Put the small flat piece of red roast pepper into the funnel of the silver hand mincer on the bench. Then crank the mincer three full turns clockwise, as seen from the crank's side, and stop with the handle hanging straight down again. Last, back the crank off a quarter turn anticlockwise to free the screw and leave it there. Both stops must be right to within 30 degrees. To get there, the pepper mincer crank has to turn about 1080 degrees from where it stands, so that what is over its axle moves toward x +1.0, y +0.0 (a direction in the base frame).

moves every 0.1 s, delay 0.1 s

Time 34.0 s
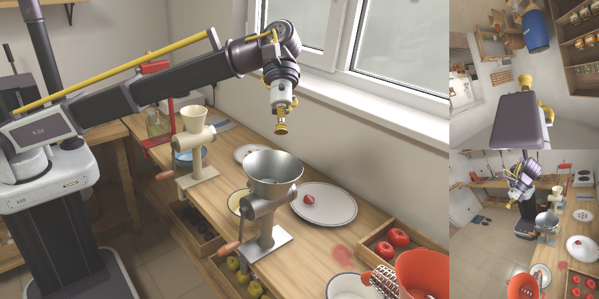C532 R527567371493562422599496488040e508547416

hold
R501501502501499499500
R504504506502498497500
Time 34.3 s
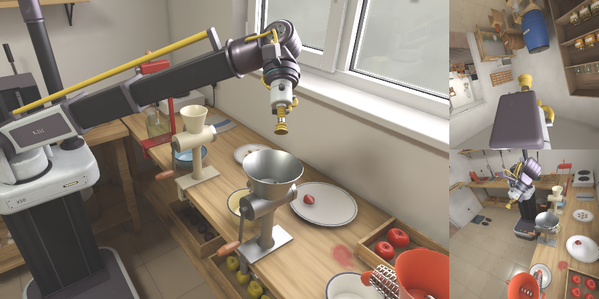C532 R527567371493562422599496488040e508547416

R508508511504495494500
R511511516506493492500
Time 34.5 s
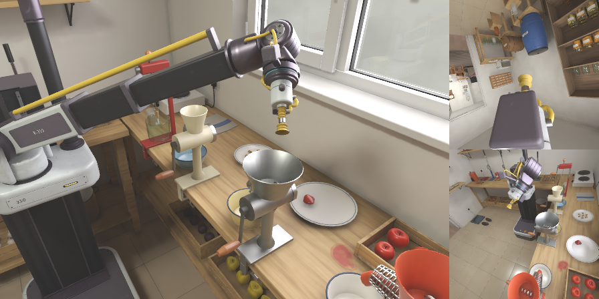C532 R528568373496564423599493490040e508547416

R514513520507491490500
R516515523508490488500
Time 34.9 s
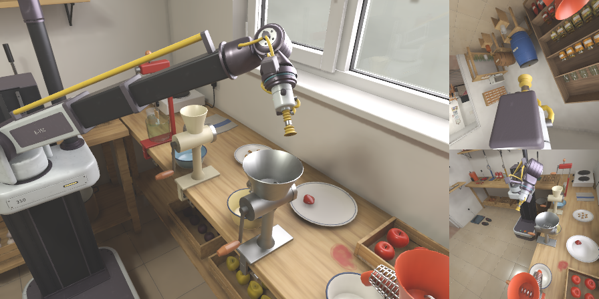C532 R534574382516570431598479501040e504549421

R517518525509489487500
R517518525510489487500
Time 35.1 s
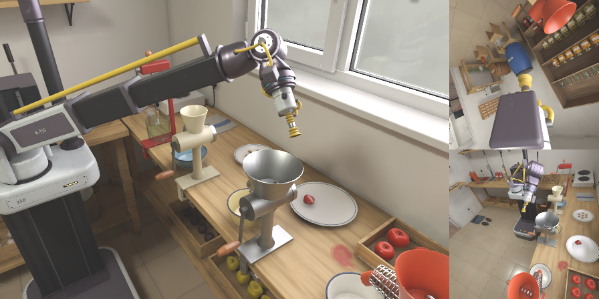C532 R538578387528573437595470507040e502551423

R519518526510489487500
R520519527509489487500
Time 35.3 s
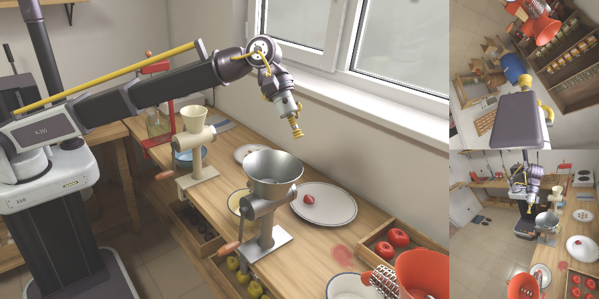C532 R541582392539574445591460512040e500554424

R521521530509488488500
R522522531509488488500
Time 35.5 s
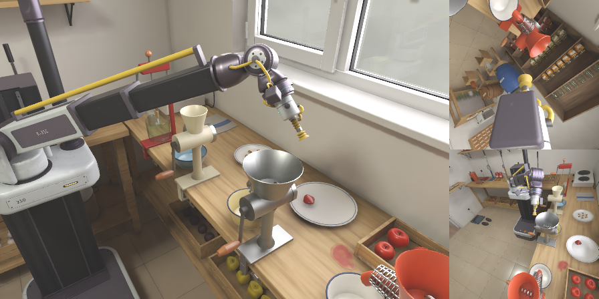C532 R546586398550573453586452516040e499558426

R524524534509488488500
R526526537508488488500
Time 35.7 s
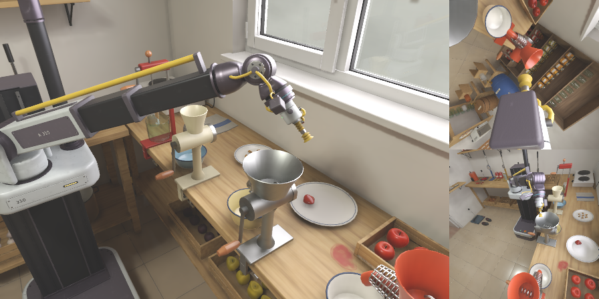C532 R550591405560571463580443520040e499563428

R527527538508489489500
R527528539507490491500
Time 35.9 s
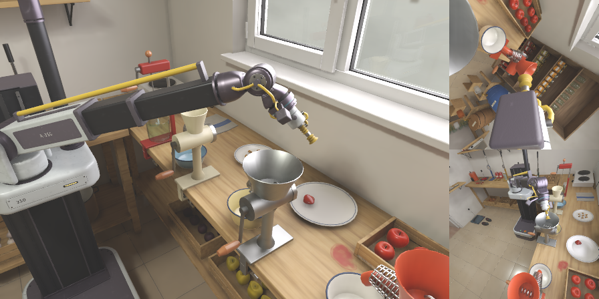C532 R556596413568567472573436523040e499569431

R528527540505490493500
R528528540503491495500
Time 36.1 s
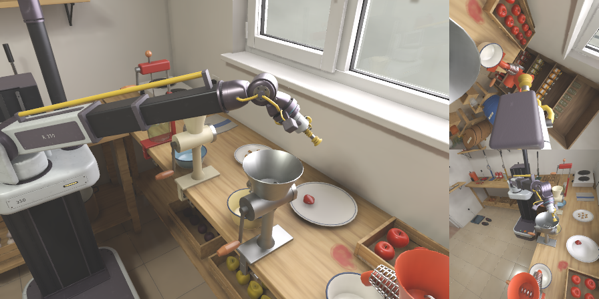C532 R562602421574564480567430525040e502576434

R527529540502493497500
R526529539501494499500
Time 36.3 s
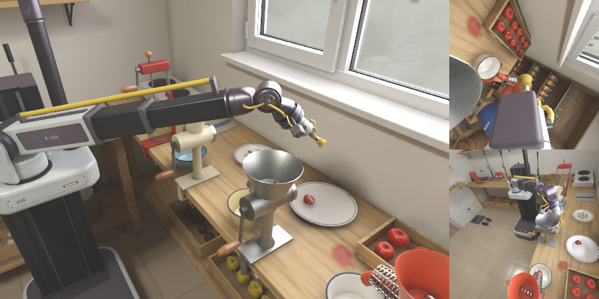C532 R568608429577562486564428527040e505582439

R525532539501495502500
R522534537501495506500
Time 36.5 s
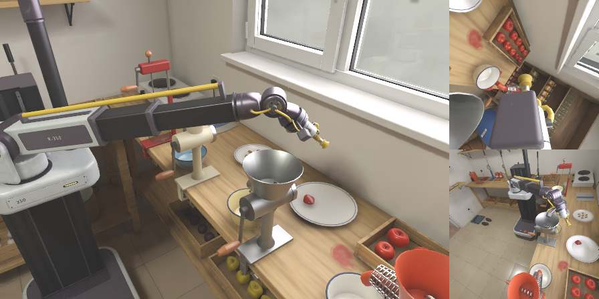C532 R573614438578562489562428529040e510588445

R518538536501495509500
R515540535501496511500
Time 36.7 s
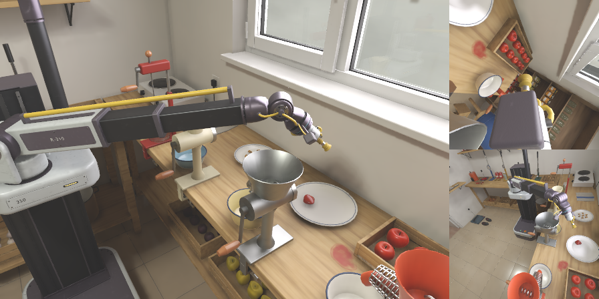C532 R577622445574566492565431531040e516593450

R512543533501496514500
R509544531501496517500
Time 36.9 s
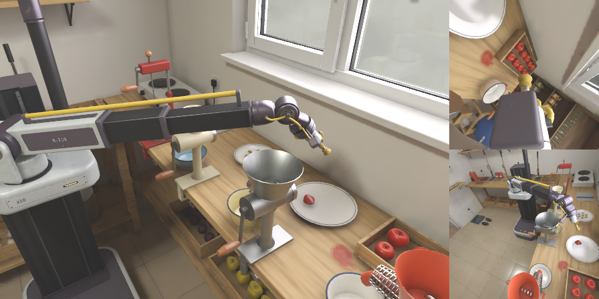C532 R580630453569572495570436532040e521598456

R506544529501496518500
R504542527501497519500
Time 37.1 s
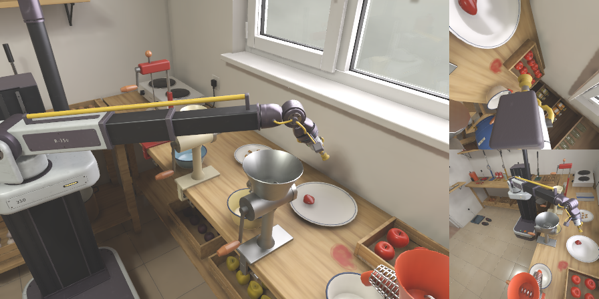C532 R582640459559580497576445534040e527602461

R502542525501497519500
R501540522501497519500
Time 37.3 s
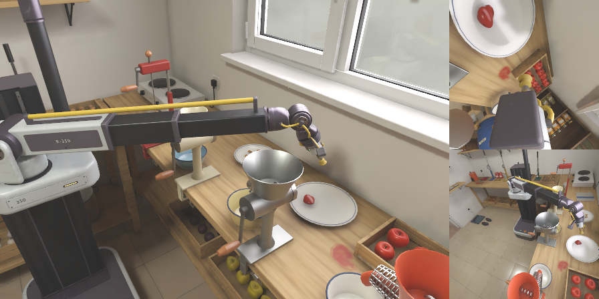C532 R583649465548588499582456536040e533607465

R500540520500498519500
R500542519500498519500
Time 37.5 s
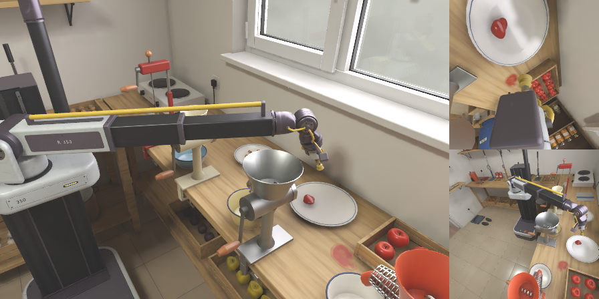C532 R583657469536593500587467537040e539612469

R500542517500498517500
R499539513500498514500
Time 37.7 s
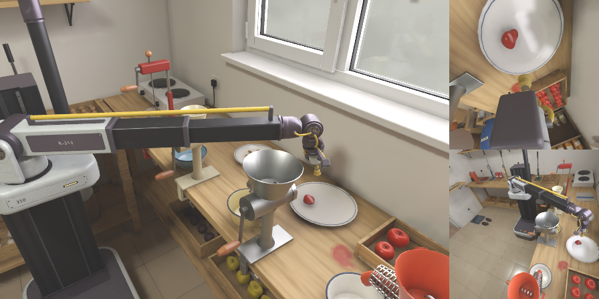C532 R583666473523597500590479539040e545618472

R499531509500499511500
R499522506500500507500
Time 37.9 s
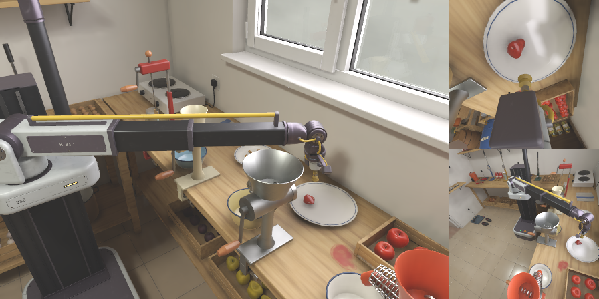C532 R583674476514599500591487540040e550625475

R500512503500500504500
R500504501
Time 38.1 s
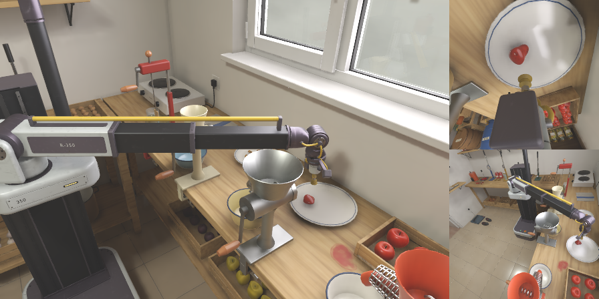C532 R583678477509600500591491540040e553629476

hold
hold
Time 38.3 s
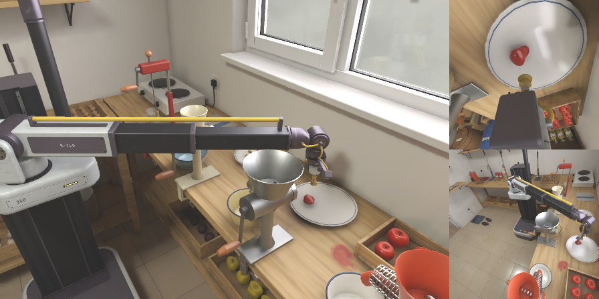C532 R583679477508600500591492540040e554630476

R500501500
R499507501500500501500
R497515501500500502500
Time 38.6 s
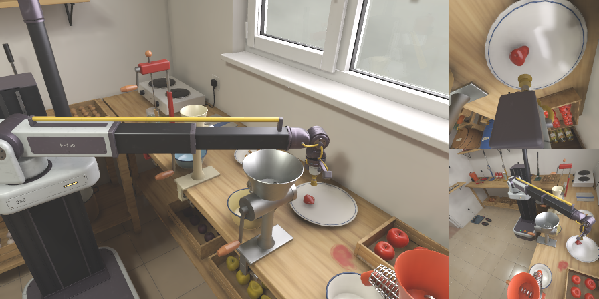C532 R583679477508600500591492540040e554630476

R496523501500500503500
R496528500500500503500
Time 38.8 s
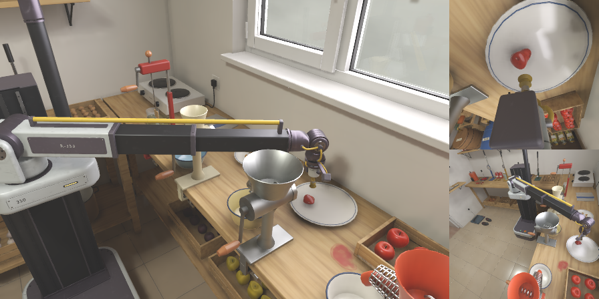C532 R582683477507600500592494540040e554633476

R497525500500500502500
R498521500500500501460
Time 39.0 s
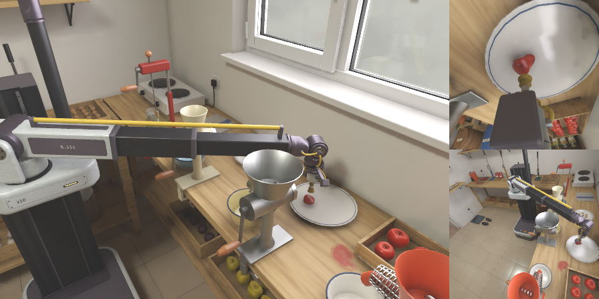C532 R581689477504600500592496540040e554638477

R499516500
R500511500
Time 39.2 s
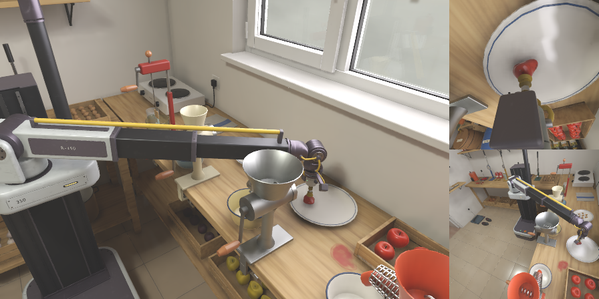C532 R581693477504600500592496540040e554642477

R500506500
hold
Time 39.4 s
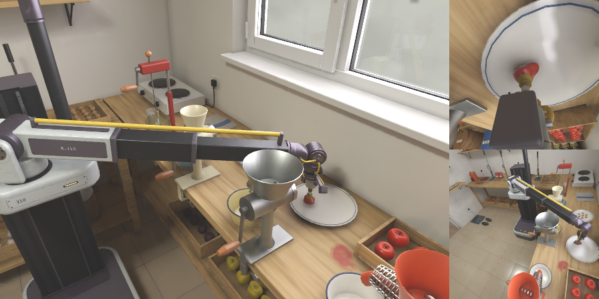C532 R581695477504600500592496540000e554644477

hold
R500502500
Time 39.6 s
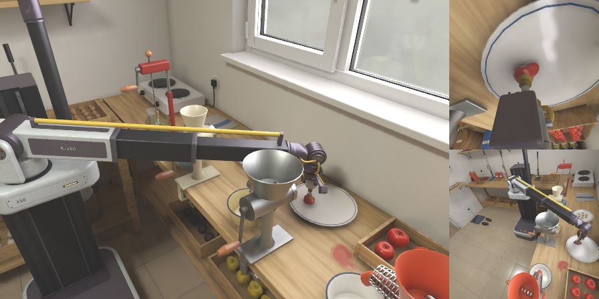C532 R581695477504600500592496540000e554644477

hold
R500498500
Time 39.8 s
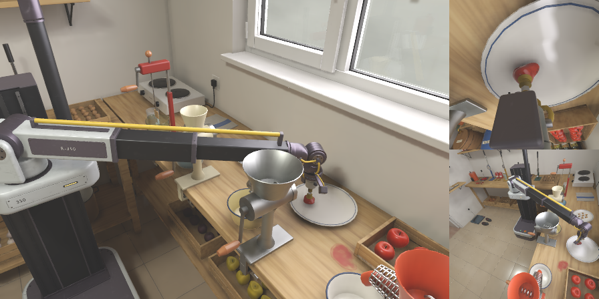C532 R581695477504600500592496540000e554644477

R500491500
R500480500500500498500
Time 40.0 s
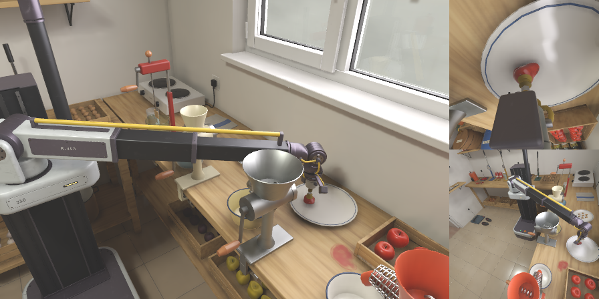C532 R581694477504600500592496540000e554644477

R500470500500500494500
R500462500500500489500
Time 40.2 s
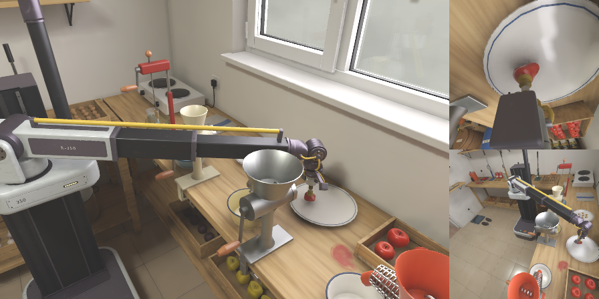C532 R581690477506600500592495540000e554641477

R499457500501500486500
R499458500501500485500
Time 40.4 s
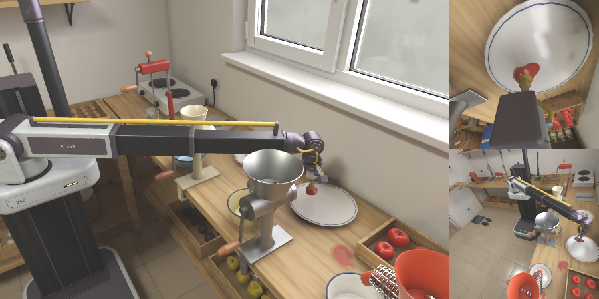C532 R581681477515599500591487540000e550635477

R499463500500500487500
R500472500500500490500
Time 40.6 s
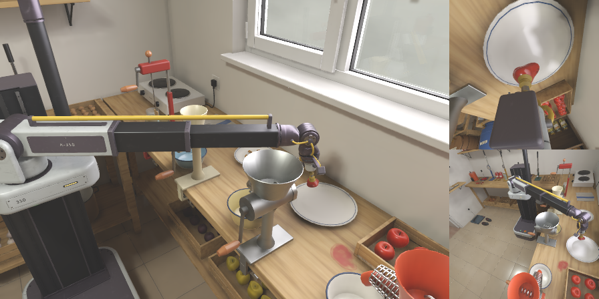C532 R581673477525597501589477540000e545627476

R501480500500500493500
R500488499500500495500
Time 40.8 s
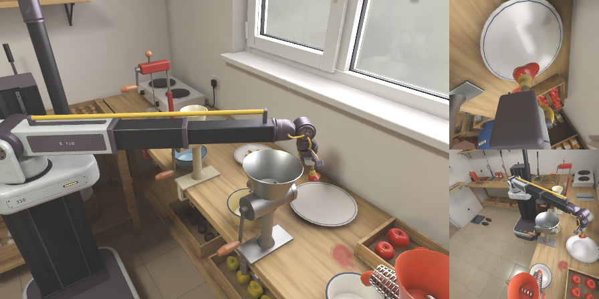C532 R581667477531595501587471540000e541622476

hold
R500499500
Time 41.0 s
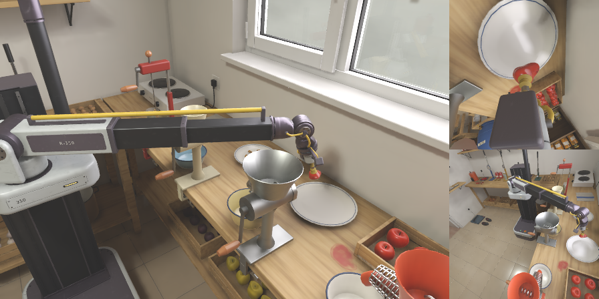C532 R581665477534594501586468540000e540620476

hold
hold
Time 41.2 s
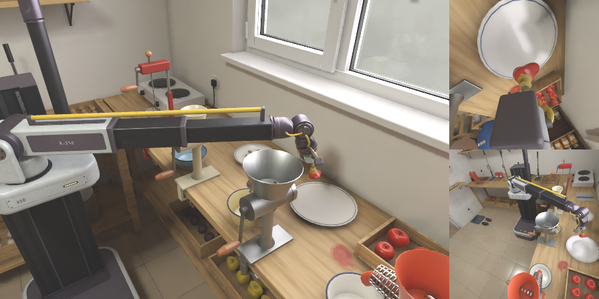C532 R581665477534594501586468540000e539620476

R497492498500500498500
R494483494500500496500
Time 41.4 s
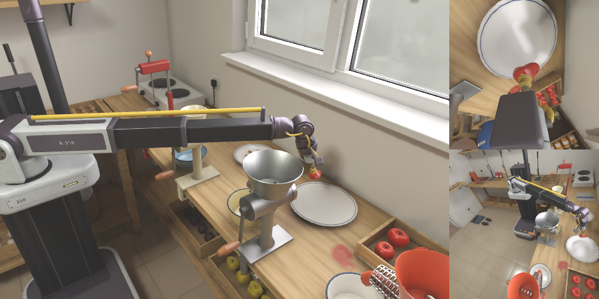C532 R581665477534594501586468540000e540620476

R490471490500501494500
R488463487500502491500
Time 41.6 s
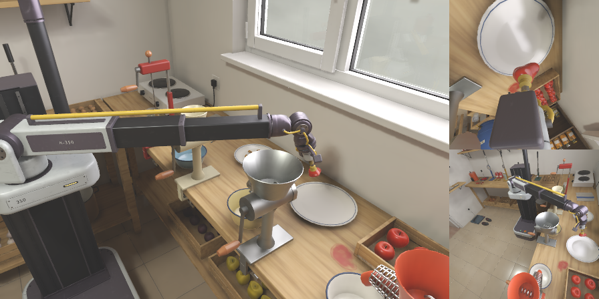C532 R579661476538593501585465540000e537618475

R485455485500502489500
R484450483500502488500
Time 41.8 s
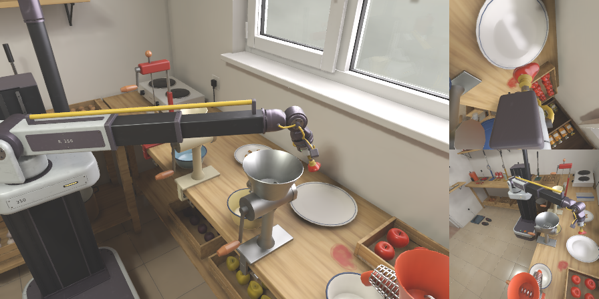C532 R577652473544590500583459538000e532612473

R483448482500502487500
R483447481500502487500
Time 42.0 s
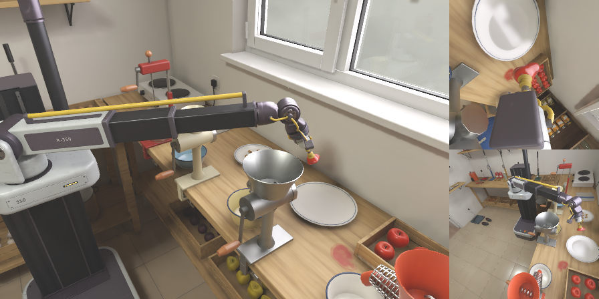C532 R573642469551586499580452537000e526605470

R480448480500502489500
R478451477500503491500
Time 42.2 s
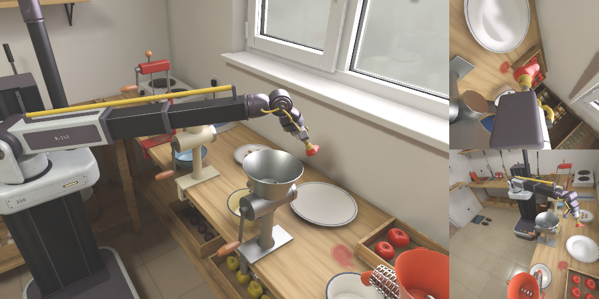C532 R570631465559581499575445536000e518597467

R475457473500504494500
R471462469500504497500
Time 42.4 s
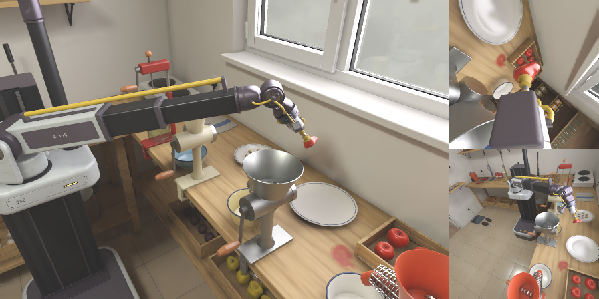C532 R565621460564577497573441534000e511590464

R467470465501505502500
R464478462501506506500
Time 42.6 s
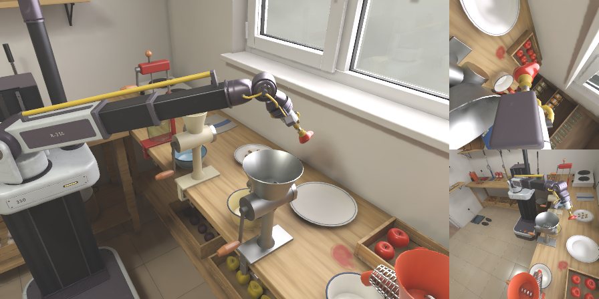C532 R558613453564576496573440532000e505584459

R462486459501506510500
R462494459502506513500
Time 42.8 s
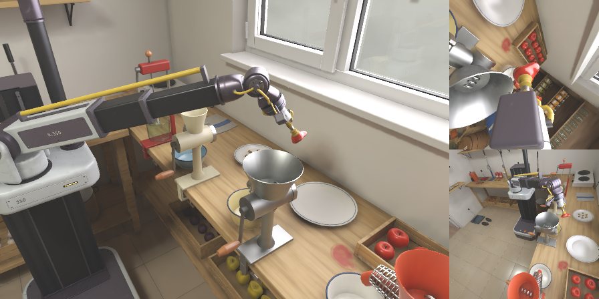C532 R551609445560580494578444528000e499578453

R465504462502505516500
R469514466502505518500
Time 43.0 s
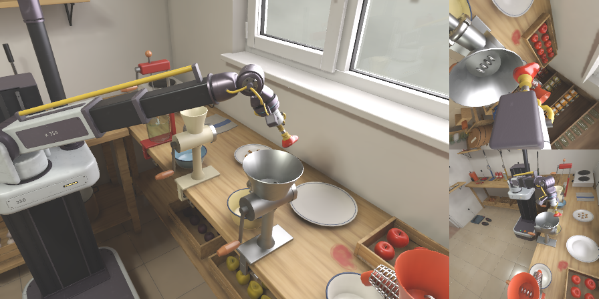C532 R543608437552585493584451524000e495575446

R477525476503504519500
R486534485503502520500
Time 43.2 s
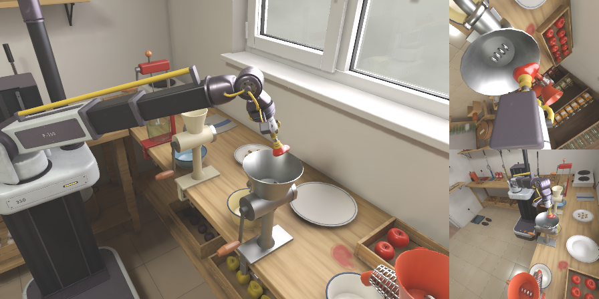C532 R537612430540591493590462520000e494575440

R494540493503501519500
R498541497503500517500
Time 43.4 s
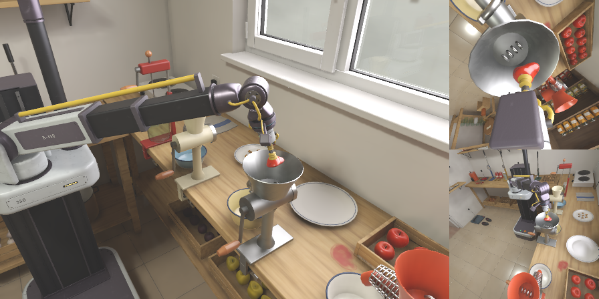C532 R534620428526596495595475519000e497578436

R499537499503500514500
R500530500503500511500
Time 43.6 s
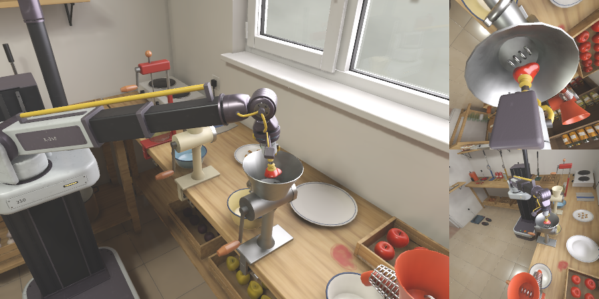C532 R534628427515599497597486518000e502584434

R500522501502500507500
R500516500501500504530
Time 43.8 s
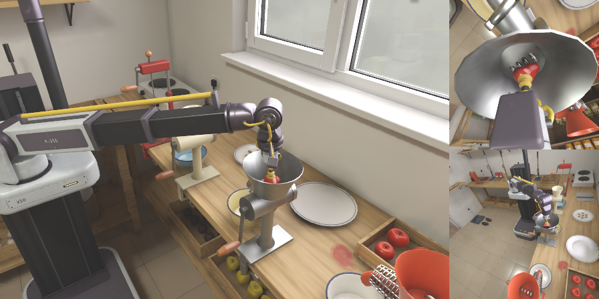C532 R534634427508600499598493518000e506590433

R500509500500500502500
hold
